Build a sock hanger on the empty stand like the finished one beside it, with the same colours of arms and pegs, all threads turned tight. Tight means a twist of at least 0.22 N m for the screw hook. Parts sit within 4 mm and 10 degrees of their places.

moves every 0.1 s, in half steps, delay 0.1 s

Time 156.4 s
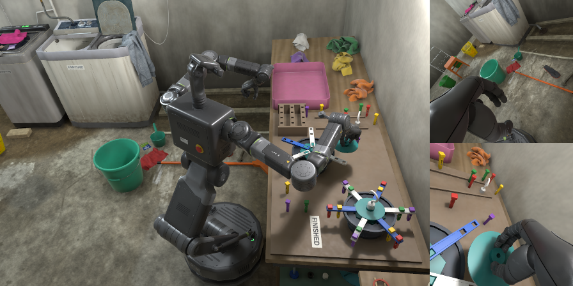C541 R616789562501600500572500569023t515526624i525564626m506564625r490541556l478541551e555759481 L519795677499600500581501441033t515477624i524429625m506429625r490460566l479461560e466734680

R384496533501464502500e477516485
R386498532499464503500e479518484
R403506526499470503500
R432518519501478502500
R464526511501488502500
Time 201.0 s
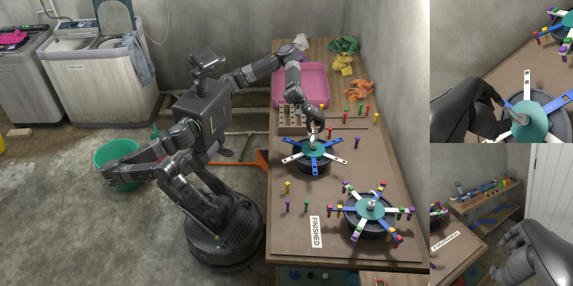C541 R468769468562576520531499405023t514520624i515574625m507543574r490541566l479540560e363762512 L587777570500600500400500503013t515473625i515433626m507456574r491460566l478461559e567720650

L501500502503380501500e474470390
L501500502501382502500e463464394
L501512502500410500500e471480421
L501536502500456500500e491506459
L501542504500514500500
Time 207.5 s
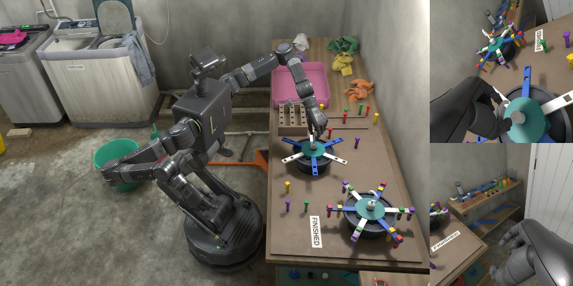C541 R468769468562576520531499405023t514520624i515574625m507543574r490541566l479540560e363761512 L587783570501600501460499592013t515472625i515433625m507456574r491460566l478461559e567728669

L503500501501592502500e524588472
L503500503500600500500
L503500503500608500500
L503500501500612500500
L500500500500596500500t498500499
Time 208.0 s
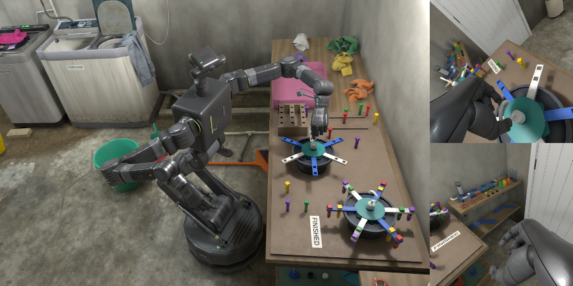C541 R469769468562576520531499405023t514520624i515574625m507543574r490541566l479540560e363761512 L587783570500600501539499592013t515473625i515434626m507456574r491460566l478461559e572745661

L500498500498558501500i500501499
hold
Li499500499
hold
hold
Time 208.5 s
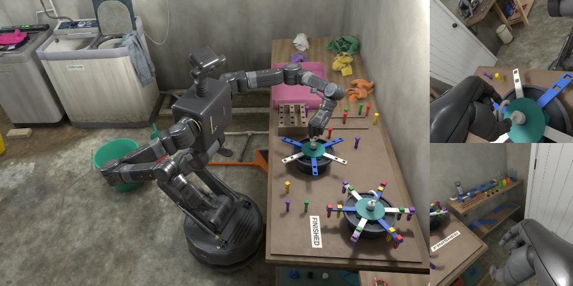C541 R469769468562576520531499405023t514520624i515574625m507543574r490541566l479540560e363761512 L587783570500600500575500566013t515473624i515434625m507456574r491460566l478461559e573747650

L502480499500482500500
L503458501500460500500t499499501
L503458503502428499500i500500501e492472563
L501480504502402499500t500499501i500499501e485472585
L499496503500392500500t501500500e481472582
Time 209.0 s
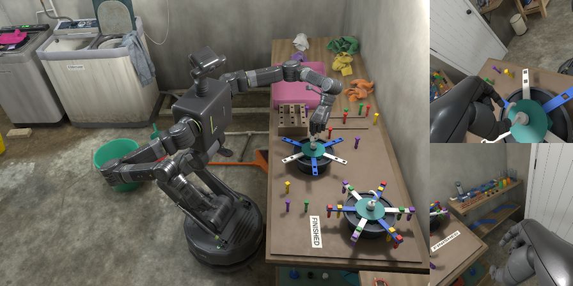C541 R469769468562576520531499405023t514520624i515574625m507543574r490541566l479540560e363761512 L587777570500600501556499583012t514473624i515435625m507456574r491460566l478461559e572744656

L501496502497396499500e478460566
L500500500498402501500
L500500500498402501500
L500500500498404501500
L502500499500402500500e493450481
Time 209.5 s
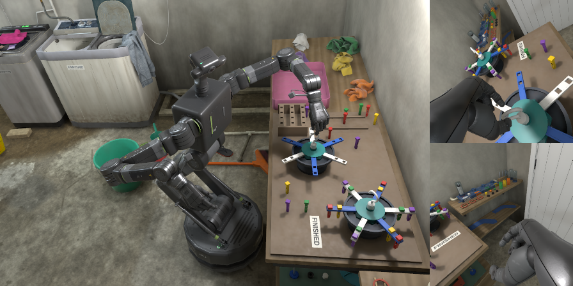C541 R468769468562576520531499405023t514520624i515574625m507543574r490541566l479540560e363762512 L587777570500600501463499593012t514473624i515434626m507456574r491460566l478461559e568733670

L502500499500398500500
L504498499500392500500e498444437
L504498499500386500500
L504498500500382500500
L503500501500380500500e496468393
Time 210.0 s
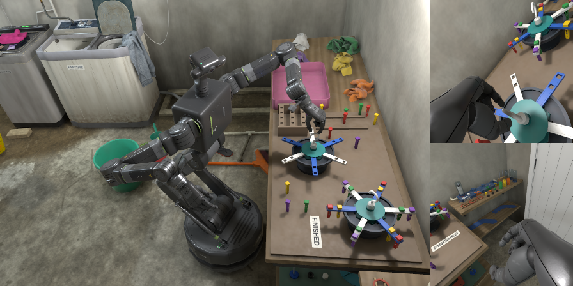C541 R468769468562576520531499405023t514520624i515574625m507543574r490541566l479540560e363762512 L587777570500600500404500529012t514473624i515434626m507456574r491460566l478461559e567721654

L503502501500380500500
L503500501503380501500e483476387
L501502502503380501500e469464388
L501500502503380501500e457458392
L500512500500408500500e470482419
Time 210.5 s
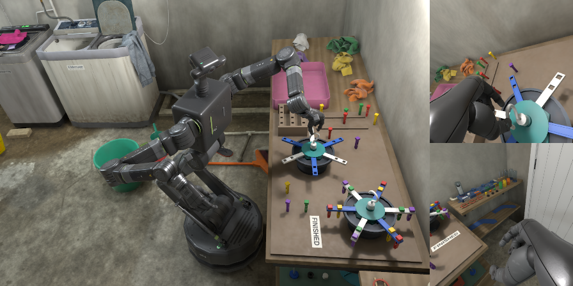C541 R469769468562576520531499405023t514520624i515574625m507543574r490541566l479540560e363761512 L587777570500600500419500441012t514473624i515434626m507456574r491460566l478461559e564716633

L500536500500454500500e491508459
L501542504500514500500
L504524505500568500500
L501504504499600503500
L498498501499610503500
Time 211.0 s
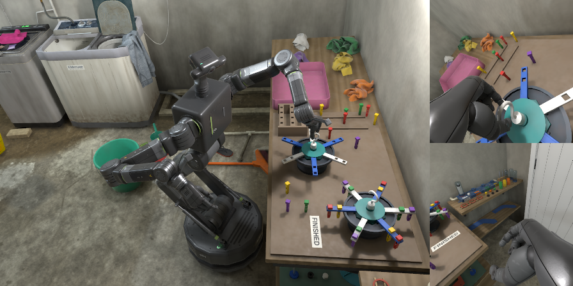C541 R469769468562576520531499405023t514520624i515574625m507543574r490541566l479540560e363761512 L588783570500600500427500431012t514473624i515434626m507456574r491460566l478461559e562713630

L498498501500612500500
L500498500500612500500
L500498500500612500500e510518607
L501498502498612501500
L501498502498610501500e503534599
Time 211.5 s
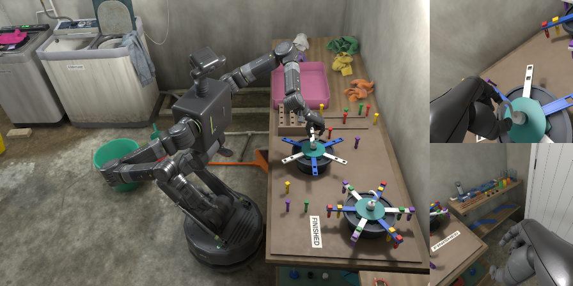C541 R469769468562576520531499405023t514520624i515574625m507543574r490541566l479540560e363761512 L587783570500600501402499520013t516472624i515433626m507456574r491460566l478461559e565717654

L501500502498608501500
L501500502498602501500
L503498501498592501500t498501500i500502499
L503498501498584501500
L504498500498584501500e513556512
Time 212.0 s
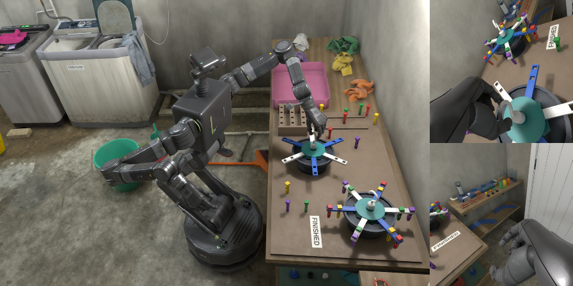C541 R468769468562576520531499405023t514520624i515574625m507543574r490541566l479540560e363762512 L587783570501600501452499588013t516473624i515433625m507456574r491460566l478461559e566727669

L504498500499586503500t498501500e521578499
L505500502501592502500e524588478
L503500503500598500500
L503500501500604500500
L503500501500610500500
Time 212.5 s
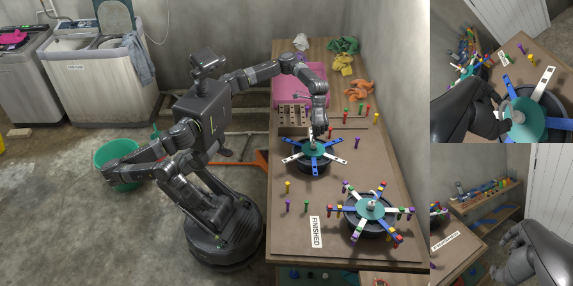C541 R469769468562576520531499405023t514520624i515574625m507543574r490541566l479540560e363762512 L587783570501600501527499596013t515473625i515434625m507456574r491460566l478461559e571743662

L502500499501604502500t497500499
L500500500498566501500i500501500e507502438
L500498500500526500500
L501498504
hold
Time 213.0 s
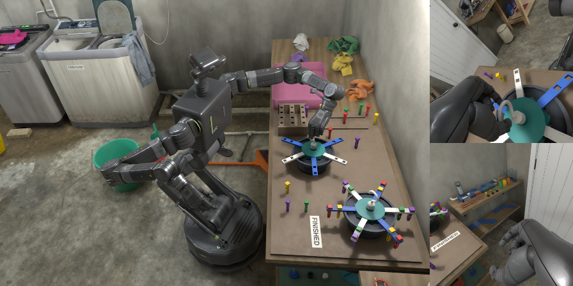C541 R469769468562576520531499405023t514520624i515574625m507543574r490541566l479540560e363761512 L587783570500600499575500566013t514473624i515434625m507456574r491459566l478461559e573745650

Lt499499500
hold
L503484501500492500500t499499501i500500501
L503462501500480500500
L503458501500450500500
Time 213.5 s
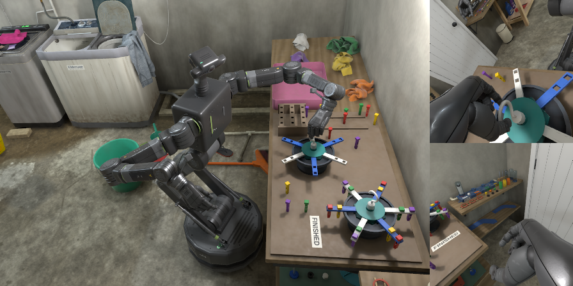C541 R469769468562576520531499405023t514520624i515574625m507543574r490541566l479540560e363761512 L587783570500600500574500567013t514473624i515434625m507456574r491459566l478461559e573744650

L501476502500414500500t500499500e489478574
L501494504500396500500t501500500i500500499e484474583
L500498504498396501500t502501500e479464574
L501496502497400499500
L500502500498402501500e481454535
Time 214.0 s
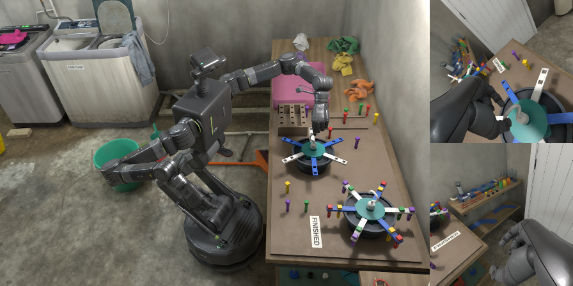C541 R469769468562576520531499405023t514520624i515574625m507543574r490541566l479540560e363761512 L587777570500600501516499599012t514472625i515434625m507456574r491459566l478461559e570738665

L500500500498406501500
L500498500500406500500
L502500499500406500500e493452475
L504498499500402500500e494446455
L504498499500392500500
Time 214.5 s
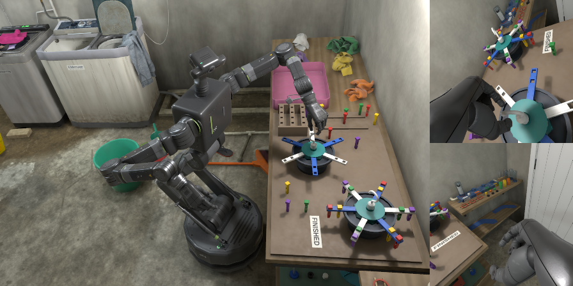C541 R468769468562576520531499405023t514520624i515574625m507543574r490541566l479540560e363761512 L587777570500600501439500579013t515473625i515434625m507456574r491459566l478461559e567727668

L502498499500384500500e497450412
L502500499500380500500
L504498500500378500500e490464388
L503500501500378500500
L503500501500380500500e486490390
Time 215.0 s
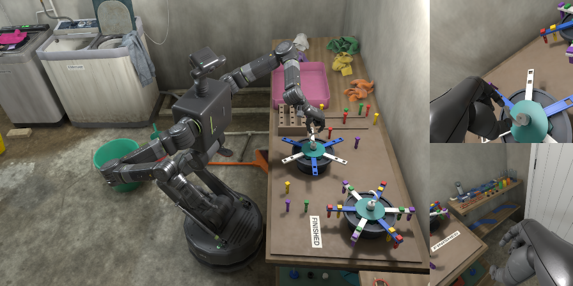C541 R468769468562576520531499405023t514520624i515574625m507543574r490541566l479540560e363762512 L587777570500600500400500494013t515473625i515434625m507456574r491460566l478461559e565716647

L501502502501380502500e477488393
L501506502501388502500
L500526500501430502500
L501544502501482502500
L501536504500542500500
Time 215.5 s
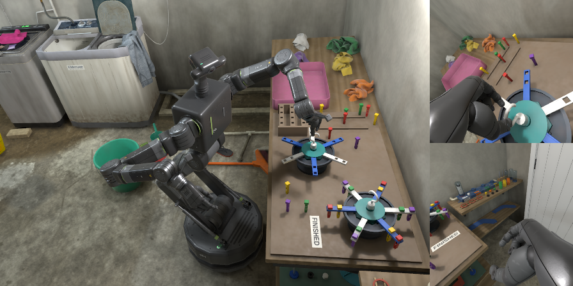C541 R468769468562576520531499405023t514520624i515574625m507543574r490541566l479540560e363762512 L587779569500600500444500417013t515473625i515434625m507456574r491460566l478461559e562715625

L501514504500586500500
L501498502500606500500
L501496502500610500500e510492588
L500498500500608500500
L500498500498610501500t498499499
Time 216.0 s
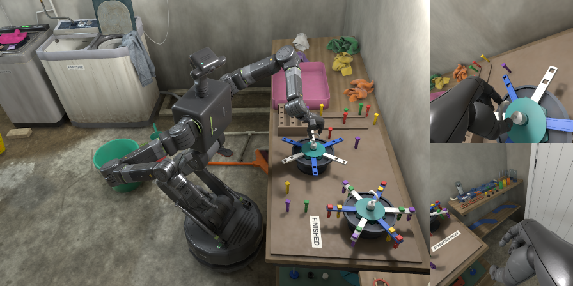C541 R469769468562576520531499405023t514520624i515574625m507543574r490541566l479540560e363762512 L587783570500600501405500468013t516473625i515434625m507456574r491459566l478461559e565716638

L500498500498610501500e506526602
L501498502498610501500
L501498502500606500500e499534584
L501500502500600500500t498500500
L503498501498594501500
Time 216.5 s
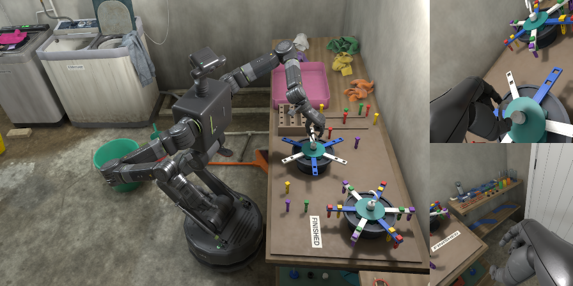C541 R469769468562576520531499405023t514520624i515574625m507543574r490541566l479540560e363762512 L587783570500600501423500564013t516472624i515433625m507456574r491459566l478461559e566724665

L503498501499590503500i501502500
L504498500499586503500t498500500
L504500500499588503500i500502500e517566500
L503500501498592501500i500502500e522592485
L503500503500598500500t498500500e524586461
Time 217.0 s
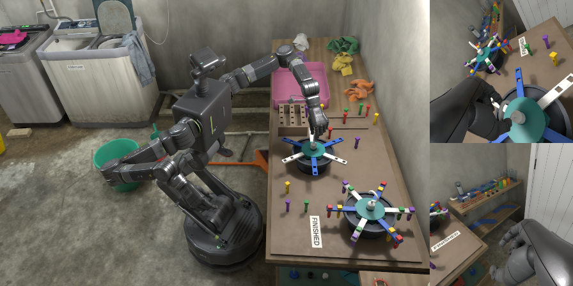C541 R468769468562576520531499405023t514520624i515574625m507543574r490541566l479540560e363761512 L587783570500600501490499600013t515473624i515433626m507456574r491459566l478461559e569738668

L503500503500606500500i500502500
L503498501500612500500
L502500499500608500500
L502500499500572500500
L500500500500532500500
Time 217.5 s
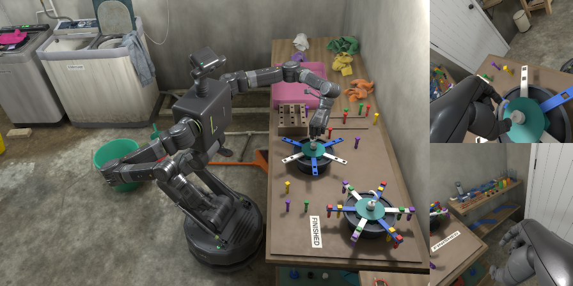C541 R469769468562576520531499405023t514520624i515574625m507543574r490541566l479540560e363762512 L587783570500600500565500576013t515473624i515434626m507456574r491459566l478461559e573747654

Li500500499
hold
L503498501i500499500
L503488501500492500500t500499500
L503466501500474500500e498478522
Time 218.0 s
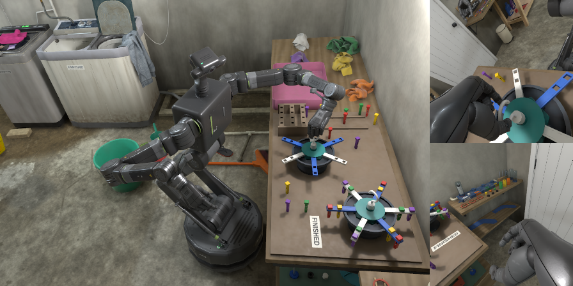C541 R469769468562576520531499405023t514520624i515574625m507543574r490541566l479540560e363762512 L587783570500600500575500566013t514473624i515434625m507456574r491459566l478461559e573747650

L503456501500446500500e494470547
L501470502500414500500e489472573
L500492504500396500500e483476585
L501498504499394498500t501500500e481466573
L501500502497398499500
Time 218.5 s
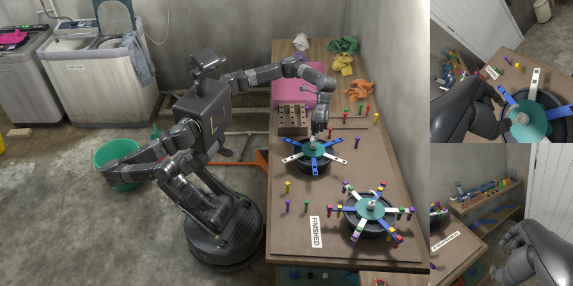C541 R469769468562576520531499405023t514520624i515574625m507543574r490541566l479540560e363762512 L587777570500600501531499595012t514472624i515434626m507456574r491459566l478461559e571742662

L500498500498402501500e483456534
L500500500498404501500
L502498499500402500500
L502500499498402501500e494450472
L502500499498398501500
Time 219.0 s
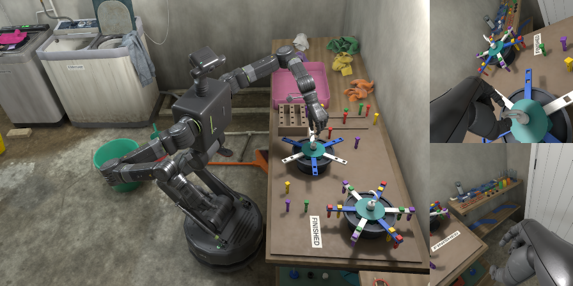C541 R468769468562576520531499405023t514520624i515574625m507543574r490541566l479540560e363761512 L587777570500600501450499586012t515472624i515434626m507456574r491459566l478461559e568732669

L504498499500390500500
L504498499500384500500e502458408
L504498499500382500500
L503500501500378500500e494470387
L501502502501380502500
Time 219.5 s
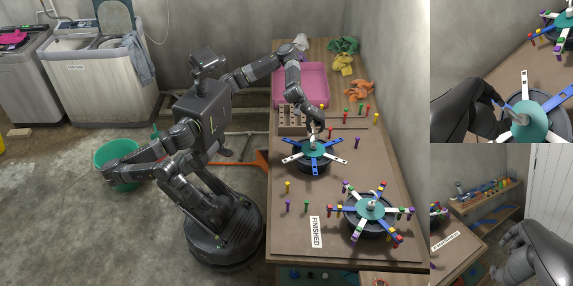C541 R468769468562576520531499405023t514520624i515574625m507543574r490541566l479540560e363761512 L587777570500600500400500500012t515472624i515434626m507456574r491459566l478461559e567720646

L501502502503380501500e475468388
L501502502503380501500e462460388
L502502499500390500500e460464404
L500524500500430500500
L501542502500482500500
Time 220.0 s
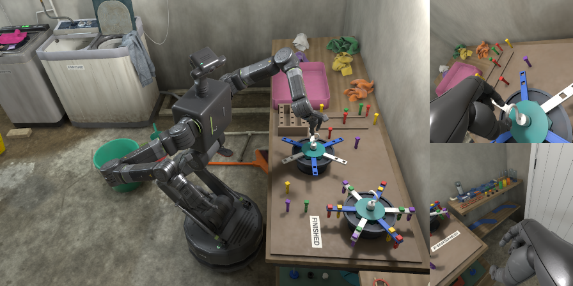C541 R468769468562576520531499405023t514520624i515574625m507543574r490541566l479540560e363761512 L587778570500600500445500417012t515472624i515434626m507456574r491459566l478461559e560713623

L501536504501542502500
L503514503499586503500
L501500502498608501500
L498498501500612500500
L498498501500612500500t499500500
